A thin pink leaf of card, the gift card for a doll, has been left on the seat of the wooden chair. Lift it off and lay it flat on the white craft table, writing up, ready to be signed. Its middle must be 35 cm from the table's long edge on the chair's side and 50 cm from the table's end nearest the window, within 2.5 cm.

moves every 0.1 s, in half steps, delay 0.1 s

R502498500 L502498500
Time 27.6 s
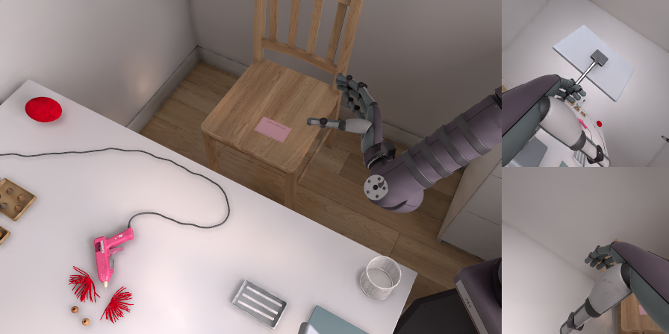C558 R538694412416494554555498584114t515476637i521609641m504609641r487610636l472611618e628636371 L563724251465501594589531533114t515524637i521391641m504391641r487390636l472389618e635652201

R504504504502498498500
R505512512504496494500
R509528528509492486500
R512546547513490479500
R515560563517486471500
R517570569520484467500
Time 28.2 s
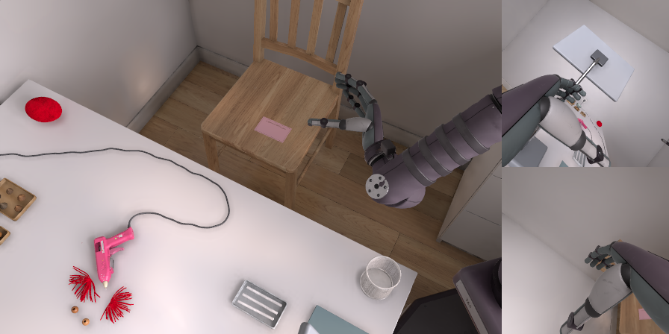C558 R539700417413499550550489586114t515476637i521609641m504609641r487610636l472611618e627637372 L563724251465501594589531533114t515524637i521391641m504391641r487390636l472389618e635652201

R518574573522482465500
R520574573522482465500
R518574573522482465500
R518572573522482465500
R518574573522482465500
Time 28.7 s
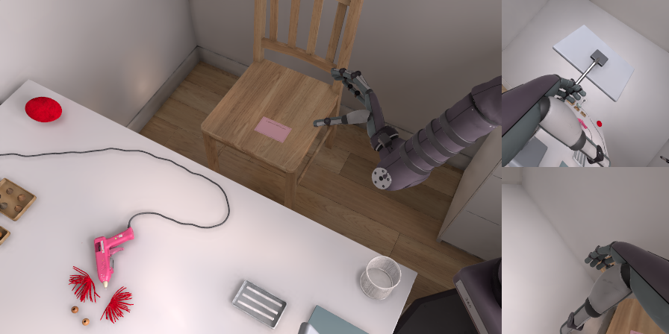C558 R541716432409514539532464588114t515476637i521609641m504609641r487610636l472611618e619641377 L563724251465501594589531533114t515524637i521391641m504391641r487390636l472389618e635652201

R518574573522482465500
R516574573522482465500
R514572573522484465500
R515572571522484465500
R517572571522484465500
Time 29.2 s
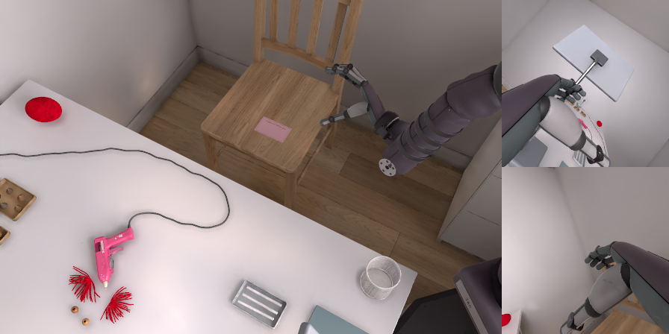C558 R544733447410532531509445583114t515476637i521609641m504609641r487610636l472611618e610649384 L563724251465501594589531533114t515524637i521391641m504391641r487390636l472389618e635652201

R517572571522482465500
R517572571522482465500
R515572571522482465500
R515572571522482465500
R513572571522482465500
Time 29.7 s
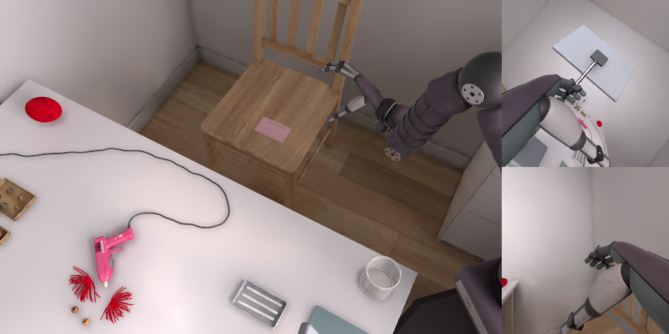C558 R547750462417550526482433572114t515476637i521609641m504609641r487610636l472611618e601661393 L563724251465501594589531533114t515524637i521391641m504391641r487390636l472389618e635652201

R515572571522482465500
R513572569522482465500
R513572569524482465500
R513572569524484465500
R513572569524484465500
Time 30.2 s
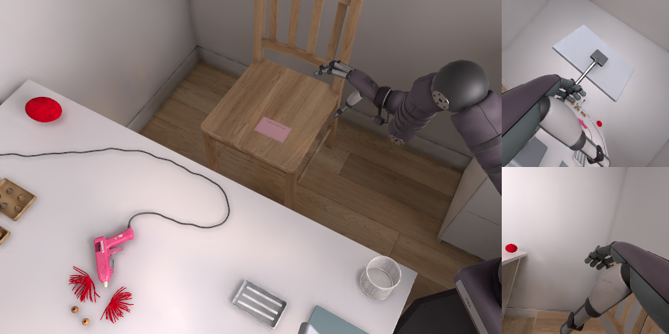C558 R550767476429566524455431557114t515476637i521609641m504609641r487610636l472611618e596675401 L563724251465501594589531533114t515524637i521391641m504391641r487390636l472389618e635652201

R513570567522484465500
R513568565522484467500
R511558555517486473500
R510544541513490479500
R505526524509494486500
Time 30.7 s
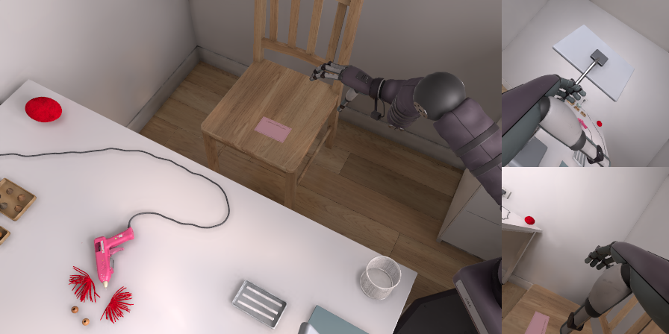C558 R553782490443577528434437540114t515476637i521609641m504609641r487610636l472611618e593689407 L563724251465501594589531533114t515524637i521391641m504391641r487390636l472389618e635652201

hold
hold
hold
hold
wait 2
R504496498
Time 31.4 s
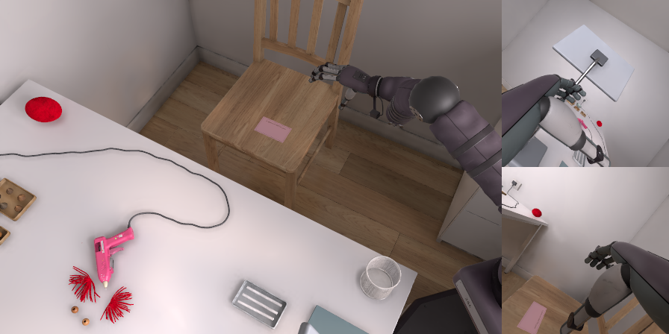C558 R553785493446579529430439537114t515476637i521609641m504609641r487610636l472611618e593691408 L563724251465501594589531533114t515524637i521391641m504391641r487390636l472389618e635652201

R504494498
hold
R504494498
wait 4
R502500500
R502504500e498510500 Le508502502
R502512498e498518500 Le514504505
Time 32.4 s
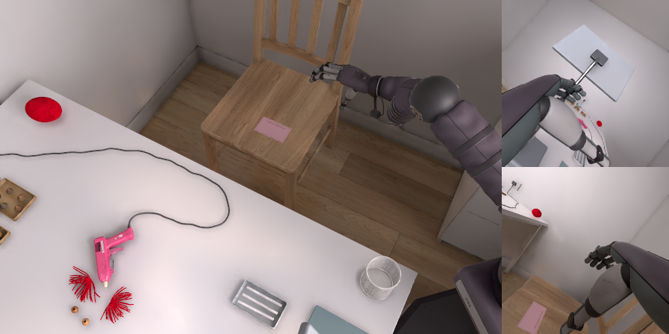C558 R554784493446579529430439537114t515476637i521609641m504609641r487610636l472611618e593691408 L563724251465501594589531533114t515524637i521391641m504391641r487390636l472389618e635652201

R502518498e500524500 Le522506509
R502524498e500528500 Le525508511
R502528498e500532500 L504496498e531510512
R502534498e500538500 Le537512514
R502540498e500544500 Le541516516
